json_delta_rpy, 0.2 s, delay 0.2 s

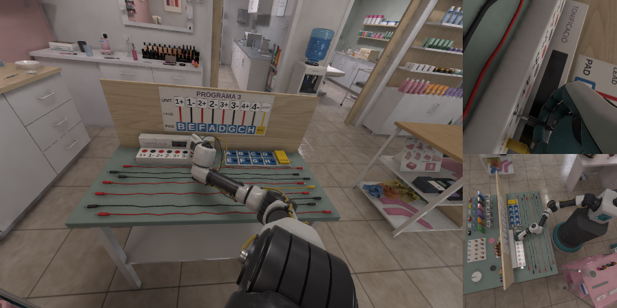R 499 -667 71, 9 -89 -44, 100 10 0, 0, tips 18 36 106, 19 56 108, 7 46 62, -10 43 56, -23 42 51. Base. Head -62 34. Camera 94 -84 574, 31 -73 -61, -88 -46 11

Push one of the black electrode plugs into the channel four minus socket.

{"arm": {"position": {"x": -0.5, "y": 2.7, "z": -1.7}, "index": {"index_x": 0.0, "index_y": 1.0, "index_z": 1.0}}}
